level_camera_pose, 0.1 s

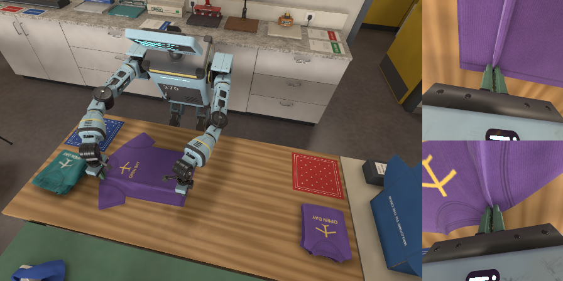R -525 1050 677, 0 100 0, -21 0 -98, 4. L -95 1050 588, -1 100 0, 21 0 98, 4. Base. Camera 1865, 3 74 67, 100 -4 0
R369763419500600500479500402004 L476762397499600500521500598004 B500500500

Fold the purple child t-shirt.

R369763419500600500479500402006 L476763397499600500521500598005
